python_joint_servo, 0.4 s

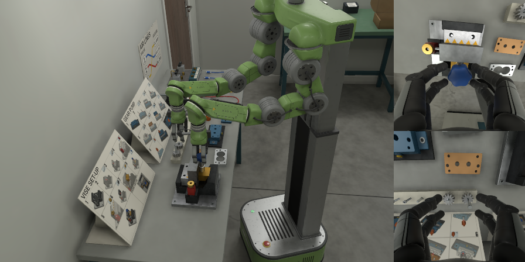R joints -15 2 60 43 132 132 77, 542 -75 136, 0 0 -100, 35 94 0, 64, tips 19 -40 147, 18 40 147, -18 40 147, -18 -40 147. L joints -3 -21 88 43 56 -143 132, 490 178 192, 0 1 -100, -30 -95 -1, 44, tips 18 30 147, 18 -30 147, -18 -31 147, -18 30 147. Torso joints 823. Base. Camera 666 1356 1196, -11 -80 -59, -98 19 -7
right.servo_j([-0.259, 0.028, 1.053, 0.754, 2.296, 2.308, 1.337])
right.gripper.move(0.064)
right.move_thumb(0.019, -0.040, 0.147)
right.move_index(0.018, 0.040, 0.147)
right.move_middle(-0.018, 0.040, 0.147)
right.move_ring(-0.018, -0.040, 0.147)
left.servo_j([-0.051, -0.366, 1.543, 0.752, 0.974, -2.495, 2.296])
left.gripper.move(0.044)
left.move_thumb(0.018, 0.030, 0.147)
left.move_index(0.018, -0.030, 0.147)
left.move_middle(-0.018, -0.031, 0.147)
left.move_ring(-0.018, 0.030, 0.147)
torso.move(0.823)
base.move(0.000, 0.000, 0.000)

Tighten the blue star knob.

right.servo_j([-0.259, 0.029, 1.051, 0.755, 2.297, 2.307, 1.338])
right.move_middle(-0.018, 0.041, 0.147)
left.servo_j([-0.051, -0.368, 1.556, 0.734, 0.973, -2.489, 2.350])
left.gripper.move(0.043)
left.move_thumb(0.018, 0.028, 0.147)
left.move_index(0.018, -0.029, 0.147)
left.move_middle(-0.018, -0.029, 0.147)
left.move_ring(-0.018, 0.029, 0.147)
